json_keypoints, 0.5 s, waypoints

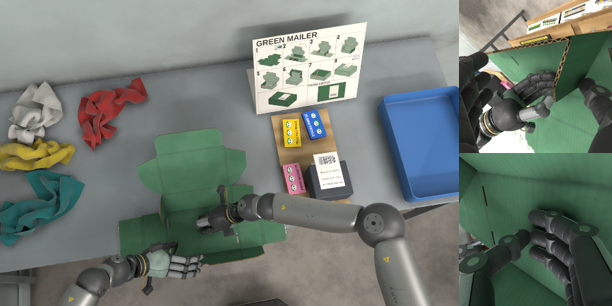R 550 151 17, 2 62 -78, 7 -78 -62, 0, tips 0 -14 143, 23 2 146, 0 1 144, -23 -2 144. L 464 216 77, 12 -70 -71, 62 61 -50, 100, tips 0 59 145, 23 -58 147, 0 -58 147, -23 -58 147. Base. Camera 349 106 1302, 31 -6 -95, -17 -99 0
{"right": {"points": [548.0, 76.5, 111.2, 549.4, 158.7, 23.2, 550.9, 143.0, 10.9], "thumb": [0.0, -14.1, 143.2], "index": [23.0, 1.8, 145.8], "middle": [0.0, 0.7, 143.8], "ring": [-23.0, -2.1, 143.9]}, "left": {"points": [449.8, 299.5, 162.2, 500.9, 252.6, 47.4, 427.1, 179.4, 106.9], "thumb": [0.0, 59.5, 145.3], "index": [23.0, -57.9, 147.0], "middle": [0.0, -57.9, 146.9], "ring": [-23.0, -57.9, 147.0]}, "base": [0.0, 0.0, 0.000]}

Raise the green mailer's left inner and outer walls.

{"right": {"points": [544.7, 75.3, 102.0, 545.7, 158.9, 15.2, 547.4, 140.7, 0.7], "thumb": [0.0, -12.5, 143.1], "index": [23.0, 2.0, 146.3], "middle": [0.0, 8.9, 146.5], "ring": [-23.0, 1.9, 146.7]}, "left": {"points": [444.6, 372.9, 168.0, 486.2, 324.0, 53.7, 426.4, 257.1, 109.4], "thumb": [0.0, 51.3, 145.3], "index": [23.0, -49.8, 147.0], "middle": [0.0, -49.8, 146.9], "ring": [-23.0, -50.9, 147.0]}, "base": [0.0, -0.1, 0.000]}
